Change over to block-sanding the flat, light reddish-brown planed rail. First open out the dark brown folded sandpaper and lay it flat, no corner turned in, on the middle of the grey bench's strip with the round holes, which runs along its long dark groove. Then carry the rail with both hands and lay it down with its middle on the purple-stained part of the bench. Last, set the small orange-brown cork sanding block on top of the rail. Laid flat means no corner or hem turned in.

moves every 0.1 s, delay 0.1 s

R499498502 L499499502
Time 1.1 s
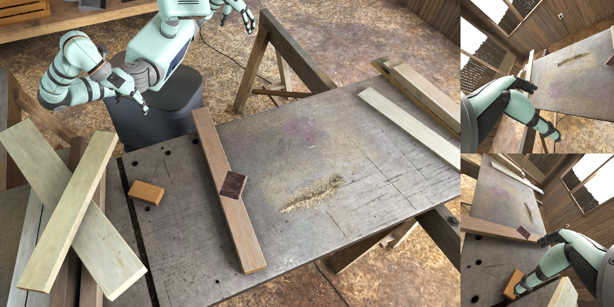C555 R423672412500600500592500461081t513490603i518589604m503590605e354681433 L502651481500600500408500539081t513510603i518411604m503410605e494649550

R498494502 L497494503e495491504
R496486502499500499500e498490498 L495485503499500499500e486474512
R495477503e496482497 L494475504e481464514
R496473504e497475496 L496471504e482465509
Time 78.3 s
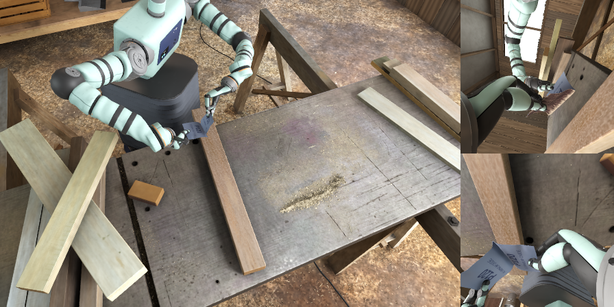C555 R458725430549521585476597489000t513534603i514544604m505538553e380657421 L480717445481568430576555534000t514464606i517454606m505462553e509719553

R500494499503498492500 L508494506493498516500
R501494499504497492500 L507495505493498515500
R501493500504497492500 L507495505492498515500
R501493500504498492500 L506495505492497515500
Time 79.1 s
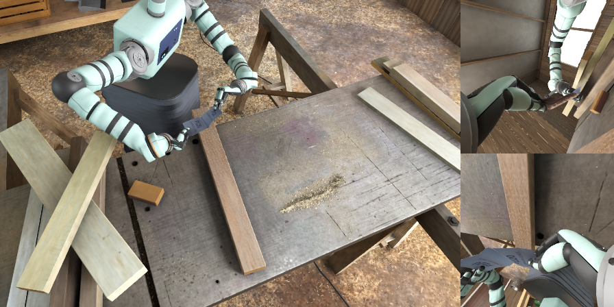C555 R459721429546500589499600500000t513534603i514544604m505538553e380659419 L485713448462539416542588522000t513464606i517455606m505462553e498736557

R501496501502499496500 L501497503496499507500
R500496501501499497500 L501498503497499506500
R500497501501500498500 L501498502497499504500
R500498501
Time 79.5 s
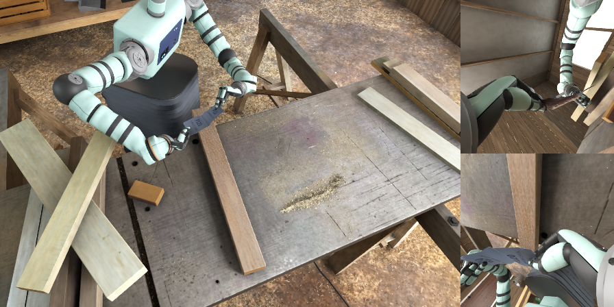C555 R460719428544495590505600503000t513534603i514544604m505538553e380660419 L486712449460530413531593518000t513464606i517455606m505462553e493741556

hold
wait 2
R499498501
R498498501 L500498502
R498499501
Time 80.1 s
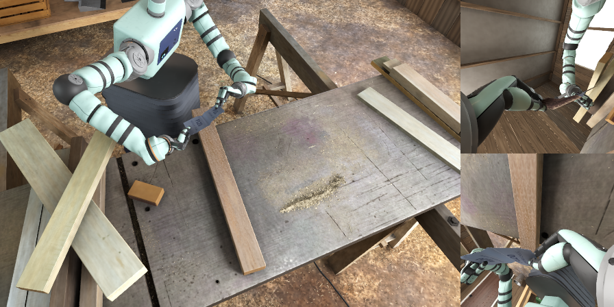C555 R460719428544494590506600504000t513534603i514544604m505538553e380660418 L487712449460528413530594516000t513464606i517455606m505462553e492741556

L500498502
hold
hold
R499498500 L500498502
R498498500 L500498503
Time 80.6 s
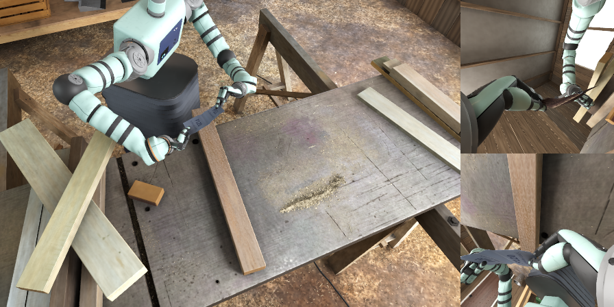C555 R460719428544494590506600504000t513534603i514544604m505538553e380660418 L487712449460528413530594516000t513464605i517455606m505462553e492741556

hold
hold
hold
R499493500497500505500
R499487501494500511500
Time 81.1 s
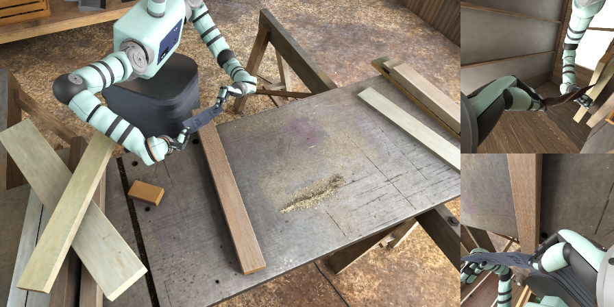C555 R460719428544494590506600504000t513534603i514544604m505538553e380660419 L487712449460528413530594516000t513464605i517455606m505462553e492741556

R500483502492500514500
R501482503492499514500 L500498502
R501483503492499514500
R502483502492500514500e503505496
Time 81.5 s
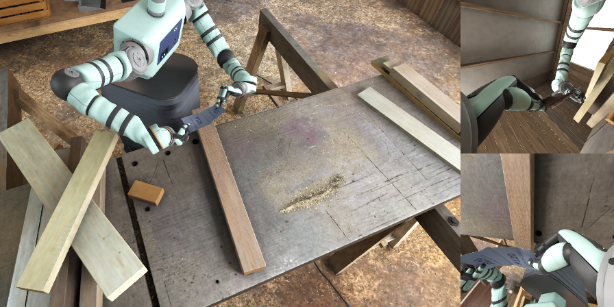C555 R460714428543512590487599493000t513534603i514544604m505538553e380657420 L487712449460528412530594516000t513464605i517455606m505462553e493741556

R502483502492500514500
R501483503492500514500
R502484503492500514500
R502484504492500514500
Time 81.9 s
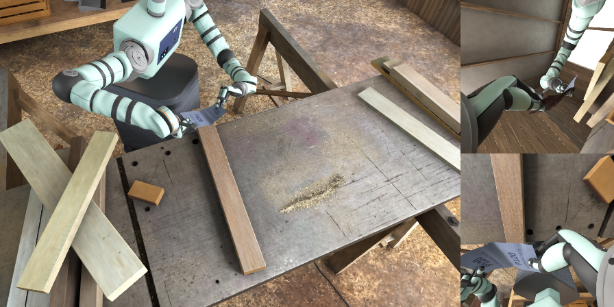C555 R461707429537535586463591479000t513534603i514544604m505538553e382660418 L487712449460528412530594516000t513464605i517455606m505462553e492741556

R502485504493500514500
R502487503494500512500
R501492503496499507500
R500497502
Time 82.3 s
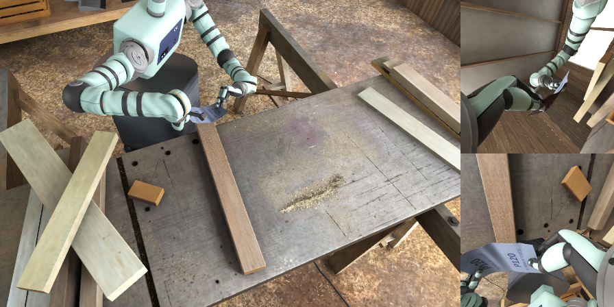C555 R462702429529550582446579471000t513534603i514544604m505538553e388666414 L487712449460528412530594516000t513464605i517455606m505462553e492741556

hold
hold
Lt501485495
Lt500494498i498510496m500500502
Lt500505499i497498499m500501505
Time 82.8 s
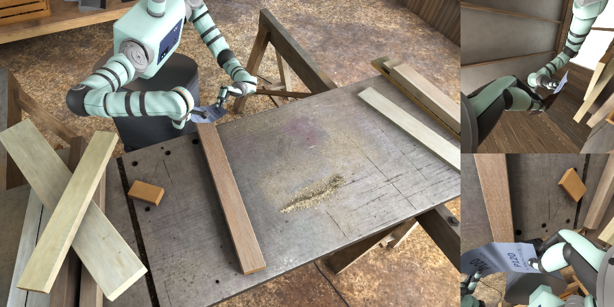C555 R462702430528550582446579470000t513534603i514544604m505538553e389667414 L487712449460528412530594516000t513464606i517455606m505462553e492741556

Lt501512499i497488499m500503507
Lt502515499i498485500m500501506
Lt501513499i498488499m500500503
Lt500507500i499495500m500500502
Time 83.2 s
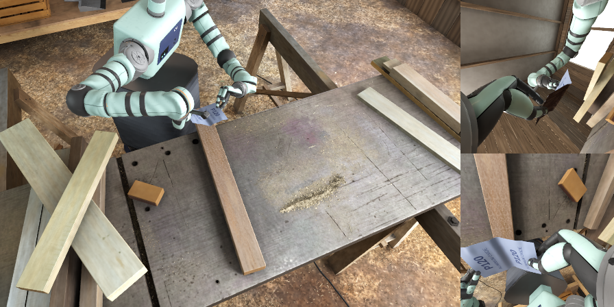C555 R462702430528550582446579470000t513534603i514544604m505538553e389667414 L487712449460528413530594516005t513473605i514447606m505464559e492741556

Lt499502500i499500500m500500502
hold
R499498502 Lt500499500i500501500
R498498500500501500500
R492498492499503501500
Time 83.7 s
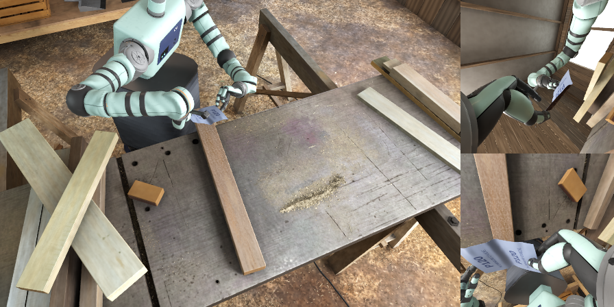C555 R462702430528550582446579470000t513534603i514544604m505538553e389667414 L487712449460528413530594516014t512479605i513442606m505464562e492741556

R485499482499506502500
R479500472499509504500
R474500463498511505500
R472500461498511506500
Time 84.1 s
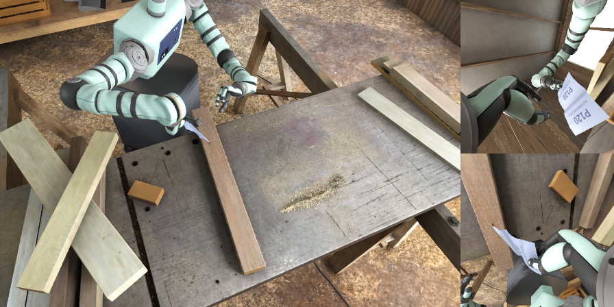C555 R456702421533552579441577475000t513534603i514544604m505538553e384662417 L487712449460528413530594516013t513479605i513442605m505464562e492741556

R472500461498511506500
R472500460497512506500
R473500461498513506500
R477501465498515505500 Le504497500
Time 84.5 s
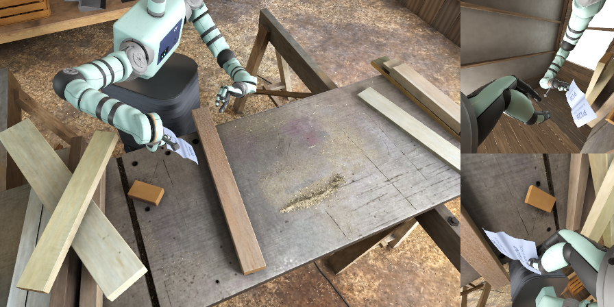C555 R443703400544558569430570486000t513534603i514544604m505538553e381657420 L487712449460528413530594516013t513479605i513442605m505464562e492741556

R482503469498516504500
R489502476499517503500
R494503482499518503500
R498503487499518502500
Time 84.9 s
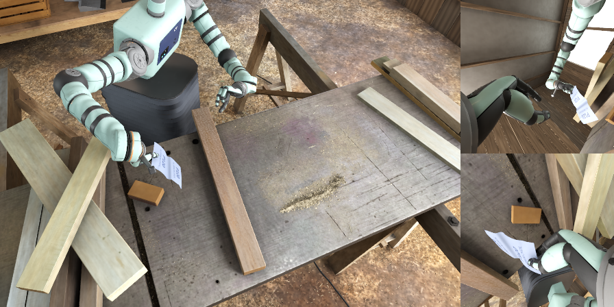C555 R437704387555561558425566501000t513534603i514544604m505538553e382658419 L487712449460528413530594516013t513479605i513442605m505464562e494741557

R501502491499518501500
R503502493499518500500
R504503495499518500500
R506503496499518500500
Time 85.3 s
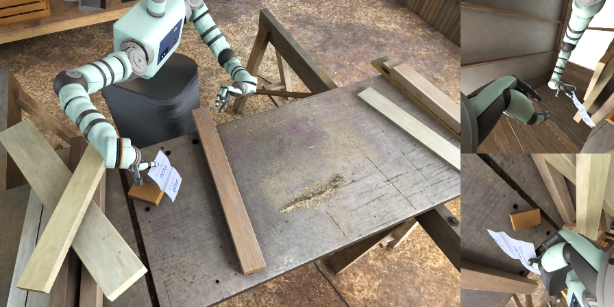C555 R438707381569562537428565524000t513534603i514544604m505538553e381658420 L487712449460528413530594516013t513479605i513442605m505464562e494741557

R507502496499517500500
R506502497499517500500
R506503497500518499500
R506502497500518499500e496503500
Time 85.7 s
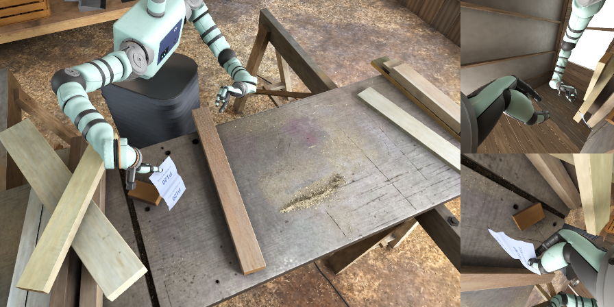C555 R442708378575563520435565540000t513534603i514544604m505538553e380657420 L487712449460528413530594516013t513479605i513442605m505464562e494741557

R507502497499518500500
R507503496499518500500
R507503496500518499500
R507502497500518499500
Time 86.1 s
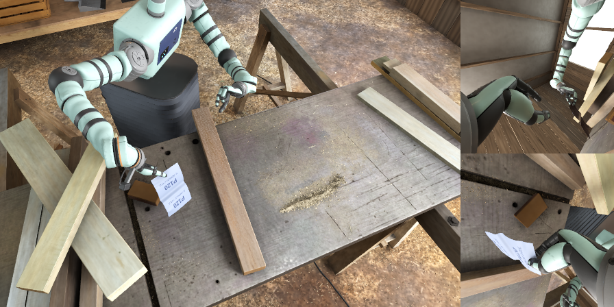C555 R445711375578562495451566558000t513534603i514544604m505538553e378656422 L487712449460528413530594516013t513479605i513442605m505464562e494741557

R507502496499518500500
R507502496499517500500
R507502497500517499500
R508502497500518499500
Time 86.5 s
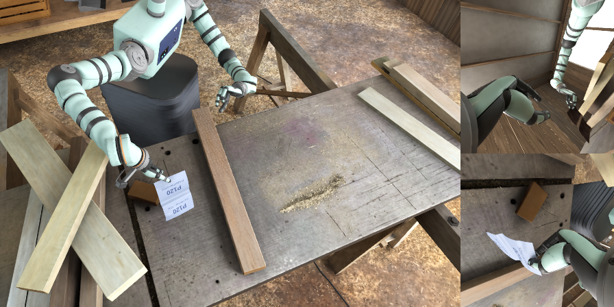C555 R448712372575562476466566567000t513534603i514545604m505538553e377655422 L487712449460528413530594516013t513479605i513442605m505464562e494741557

R508503496499518500500
R508502496499517500500
R507502497500516499500
R505501498500513499500
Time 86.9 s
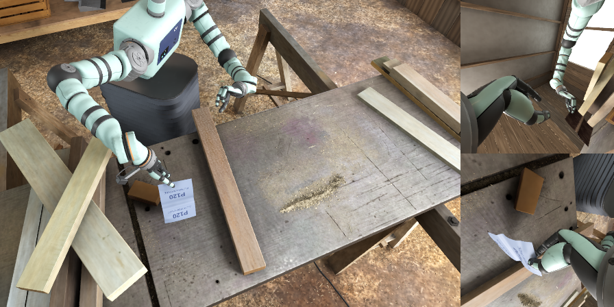C555 R452714369566561457486567573000t513534603i514545604m505538553e378655422 L487712449460528413530594516013t513479605i513442605m505464562e494741557

R503500499499509500500
R501499500
R500498501500501500500
hold
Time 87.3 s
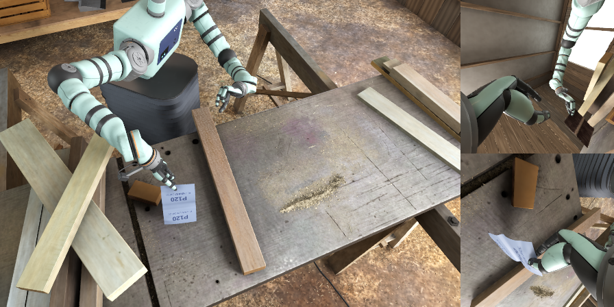C555 R454715368559561447497567574000t513534603i514545604m505538553e378655422 L487712449460528413530594516013t513479605i513442605m505464562e494741557

hold
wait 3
R495501492500506500500
R492504485500511500500
R491510488500512500500
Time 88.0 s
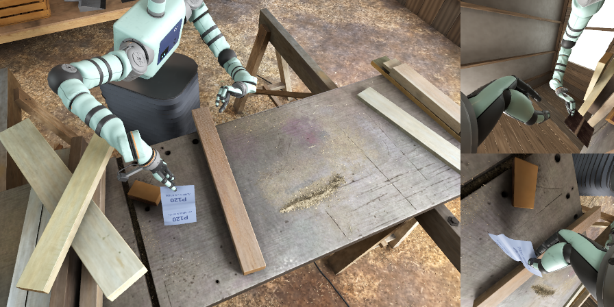C555 R453716366557561445500567575000t513534603i514545604m505538553e378655422 L487712449460528413530594516013t513479605i513442605m505464562e494741557

R493516497499511500500
R496520511499507500500
R500522522
R502523526
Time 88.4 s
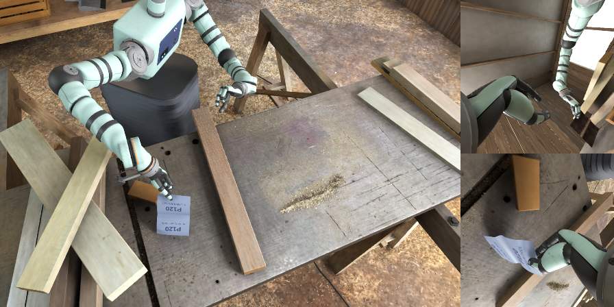C555 R450725365548561437511567573000t513534603i514545604m505538553e378655422 L487712449460528413530594516013t513479605i513442605m505464562e494741557

R502525526499500500500
R501527523498500500500
R501528520498500500500
R501526516498500501500
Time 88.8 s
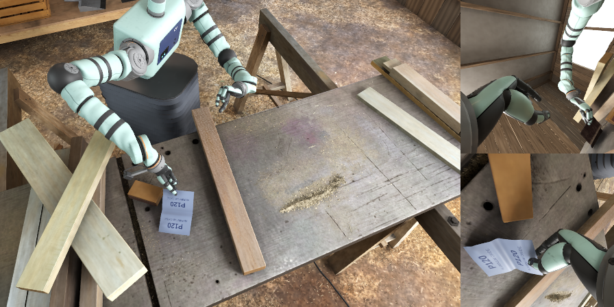C555 R451735374548560436512568572000t513534603i514545604m505538553e378654423 L487712449460528413530594516013t513479605i513442605m505464562e494741557

R500522511
R500516508499499500500
R500511506
R500505503499500500500
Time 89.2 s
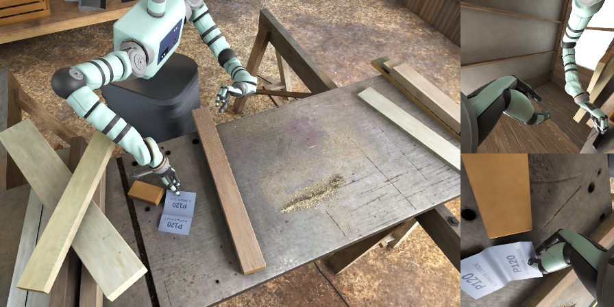C555 R452746379548558434511570570000t513534603i514545604m505538553e381657420 L487712449460528413530594516013t513479605i513442605m505464562e494741557

R499500501
hold
R499497501
hold
hold
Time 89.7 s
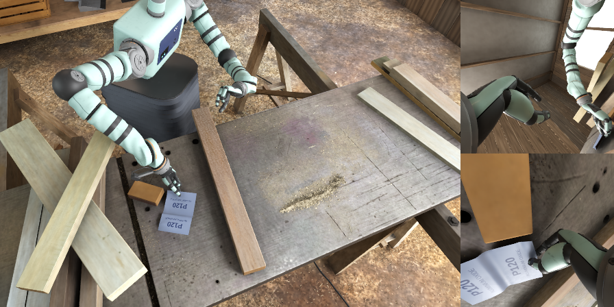C555 R452748380548558434511571570000t513534603i514545604m505538553e381657420 L487712449460528413530594516013t513479605i513442605m505464562e494741557

Rt501506498i501493498m500500501
R499497501t501500500i500499500m500498503
Rt500494501i499506501m500500505
R500497503t500492501i499508501m500499505
R501496511t500492501i499508501m500500504
R501493519501500500500m500500502e497497502
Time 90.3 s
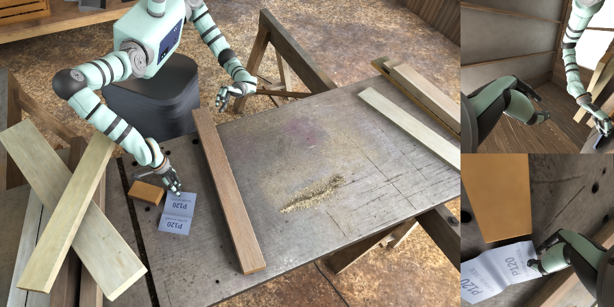C555 R452747380548558434511571570000t513530604i513549605m505537557e381657420 L487712449460528413530594516013t513479605i513442605m505464562e494741557

R501481519503500500500t500498500i500502500m500500502
R501469514505500499500m500500502
R500470510506500499500
R500476507505500499500m500500502
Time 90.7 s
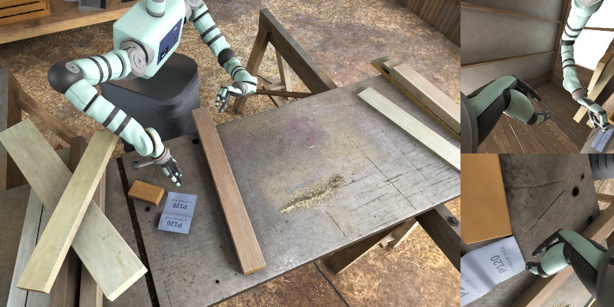C555 R452740387548560436512568573007t513525604i513553605m506536560e378652424 L487712449460528413530594516013t513479605i513442605m505464562e493741557

R500486504
hold
hold
hold
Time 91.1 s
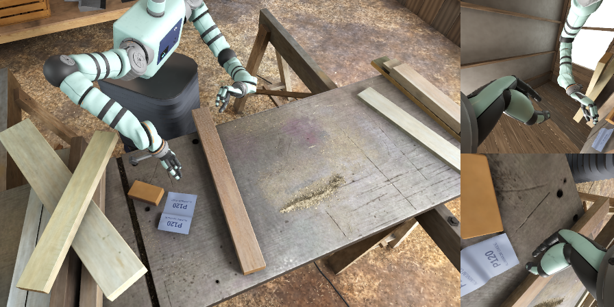C555 R453734389548563439512564576007t513525604i513554605m506536562e376650426 L487712449460528413530594516013t513479605i513442605m505464562e493741557

hold
R501498501500500499500
R505497502502501497500
R512496505504502492500
R520494507506505487500
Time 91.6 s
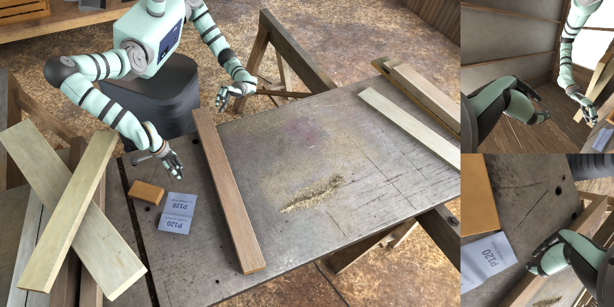C555 R456733390551562440517561578007t513525604i513554605m506536562e376652425 L487712449460528413530594516013t513479605i513442605m505464562e493741557

R528490508508507482500
R534486508511510479500
R537483505512513477500
R537481501513516476500
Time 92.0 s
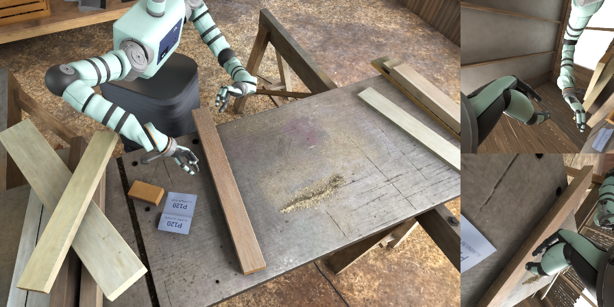C555 R468729392559556441541542581007t513525604i513554605m506536562e376656423 L487712449460528413530594516013t513479605i513442605m505464562e493741557

R536481498514520478500
R533484495514522481500
R528489494515523486500
R523495496515523491500e517513489
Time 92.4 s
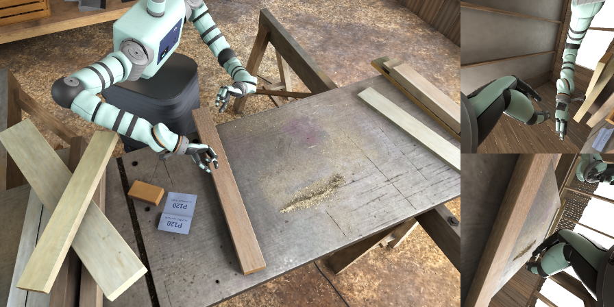C555 R484722390556551435572508568007t513525604i513554605m506536562e378663418 L487712449460528413530594516013t513479605i513442605m505464562e493741557

R517502499515522497500
R513506503515519502500
R508509507514516505500
R504509511512512507500e517505495
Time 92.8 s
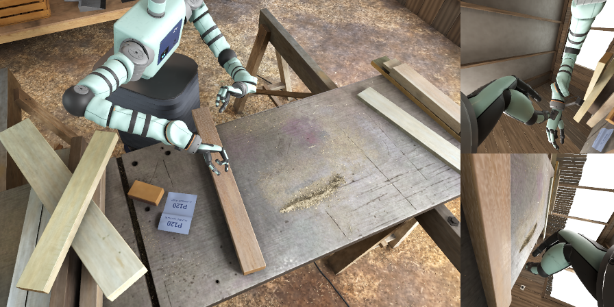C555 R490725389536566433590494542007t513525604i513554605m506536562e385667414 L487712449460528413530594516013t513479605i513442605m505464562e494741557

R501508512510509508500e516502496
R501506511508506507500e514500497
R500505509506504505500
R499501506503502503500
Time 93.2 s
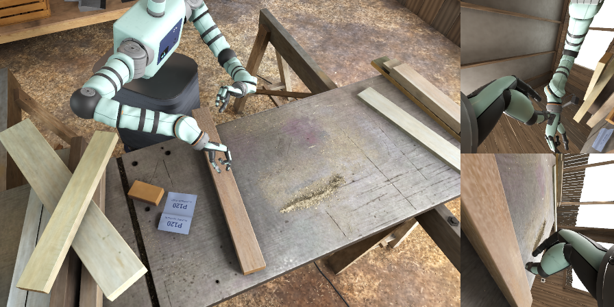C555 R491730394520578440595499531007t513525604i513554605m506536562e391668412 L487712449460528413530594516013t513479605i513442605m505464562e493741557

R499499503
hold
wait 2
Lt500503500i500495500m500499502
Lt500517501i500481499m499495514
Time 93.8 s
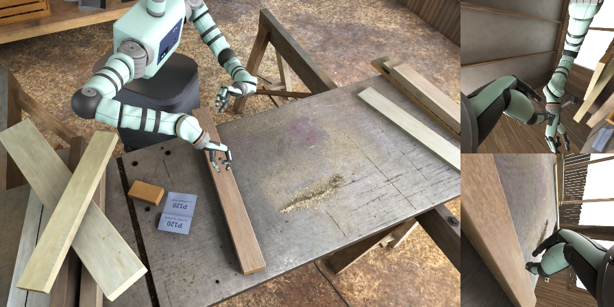C555 R491730394518579441596500529007t513525604i513554605m506536562e392668412 L487712449460528413530594516014t513479605i513441605m505464562e493741557

Lt499535497i501465495m498471533
Lt498543488i503457486m498445531
Lt499535486i503469488m499434515
Lt500522486i504481489m500453499
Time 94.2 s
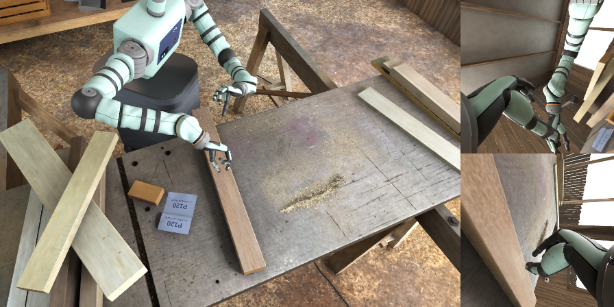C555 R491730394518579441596500530007t513525604i513554605m506536562e392668412 L487712449460528413530594516081t511516601i514403598m503427598e493741557

Lt502510491i503491494
Lm500490495
hold
Rt500497501i499505500m500500502
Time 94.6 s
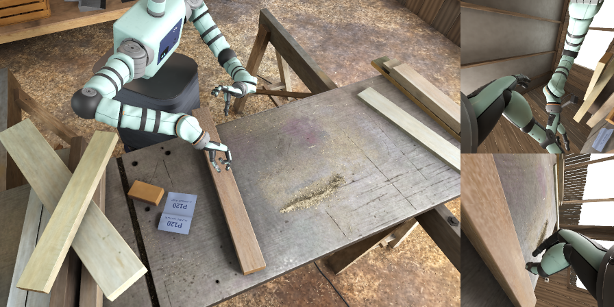C555 R491730394518579441596500529007t513525604i513554605m506536562e392668412 L487712449460528413530594516081t513531589i518390590m503392592e493741557

Rt499482502i499522500m499506514
Rt498463497i500538495m497529532
Rt500452487i504547486m497559530
Rt501460484i506535485m499564515
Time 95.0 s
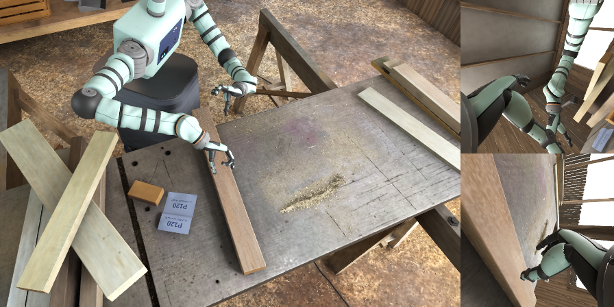C555 R491730394518579441596500529052t512502605i512581604m503550587e392668412 L487712449460528413530594516081t513531589i518390590m503390591e493741557

Rt500476486i505520488
Rt501490493i503509494m501521495
Rt500496496m501510495
Rt501500499i500501500m500502500 Lt499500502i500502502m500501501
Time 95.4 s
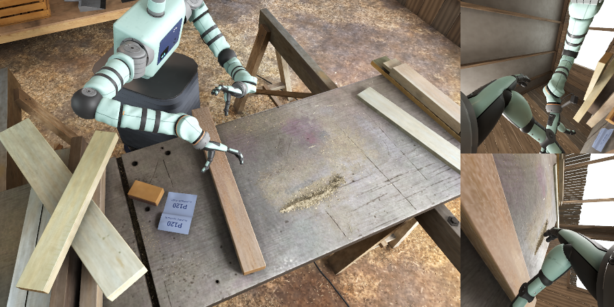C555 R491730394518579441596500530081t513469590i518610590m503607593e392668412 L487712449460528413530594516081t513531589i518390590m503390591e493741557

Rt500507505i500493505m500494505 L493498501501503497500t499494506i500508506m500506505
Rt500511509i500487510m500489509 L484497500503506494500t500489509i500513510m500512509
Rt500511508i500487509m500488508 L478496499505508491500i500514510m500512509
Rt500508505i500490507m500495503 L474497499506510489500t500492505i500506504m500511507
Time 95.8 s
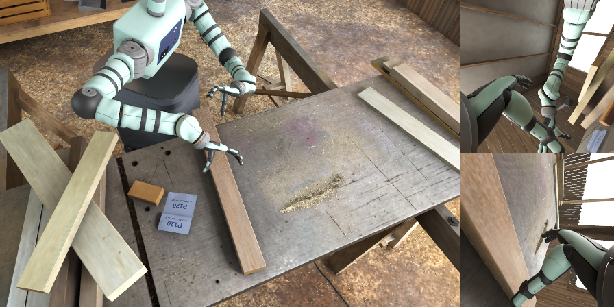C555 R491730394518579441596500530081t513476596i518602597m503601599e392668412 L482712449457533416537591517081t513524596i518399597m503397597e495739556

Rm500495503 L474499500507511488500i500505503m500505503
Rt500504502i500497502 L475502501507510488500t500496502m500503502
Rt500501501i500496501m500498501 L478504502507509488500t500499501i500504502m500500501
Rt500493496i500499500 L480504503508509487500t500498500i500508503m500505502
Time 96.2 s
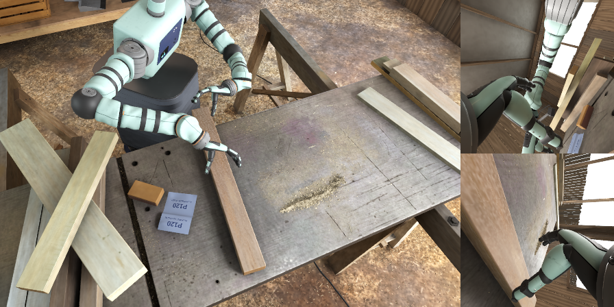C555 R491730394518579441596500529081t513484600i518594602m503595603e392668412 L471713449453550427555581519081t513517600i518405601m503405602e500731553

Rt500499499 L483505504509508487500t500504498i500501500m500501500
Rt500504501i500498501m500498501 L485507505509507487500t500499500i500499499m500501500
Rt500515505i500491503m500494501 L487508505509506486500t500492503i500503501m500502501
Rt500523506i499484504m500491502 L490509506509506486500t500497501i500498499m500499500
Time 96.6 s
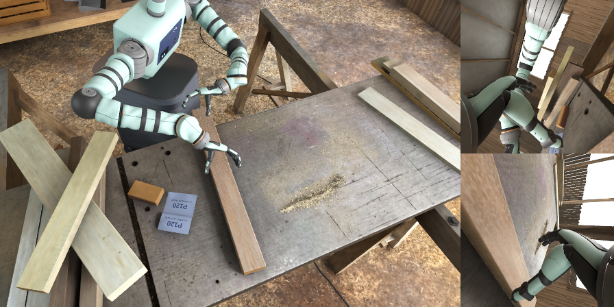C555 R491730394518579441596500529081t513484600i518592602m503594603e392668412 L464717450457568441573565522081t513517599i518408602m503407603e504722549

Rt500497499i500504499m500502500 L493509507509505486500t500498501i500501500m500501500
Rt500492498 L496509507509504486500t500503499i500496498m500498499e507475493
L499509507509503486500t500502500
L501508507509502485500
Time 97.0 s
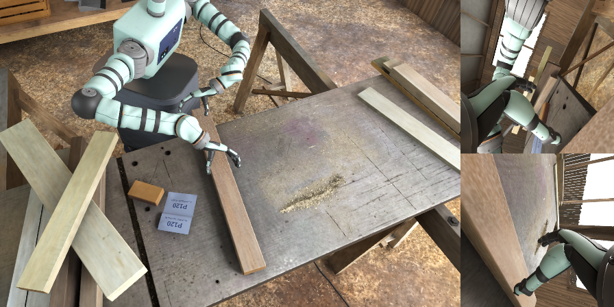C555 R491730394518579441596500529081t513486601i518593602m503594603e392668412 L463724453472585455587542525081t513515601i518407601m503406603e508709546

L503508507509502485500i500499500
L506508508509501485500
L509507508508500485500
L511505508508500485500
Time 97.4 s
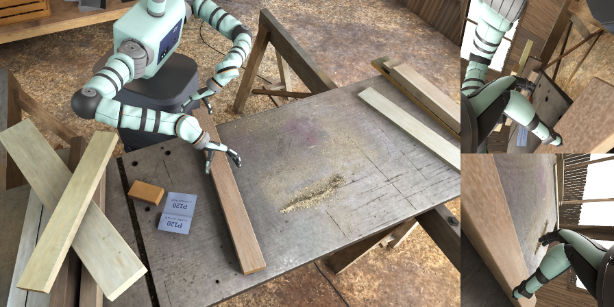C555 R491730394518579441596500529081t513485601i518594602m503594603e392668412 L465728456489594466594520527081t513516601i518406601m503406602e509702545

L511503507507499487500
L509502505505499490500
L505500504503499494500
hold
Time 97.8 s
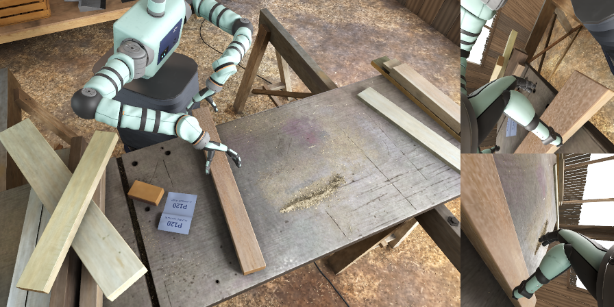C555 R491730394518579441596500529081t513485601i518594602m503594603e392668412 L471730459507597476596500529081t513516601i518406601m503406602e509693543

hold
R500510502 L499511501
R500523501 L499524501
R499529501 L500529501
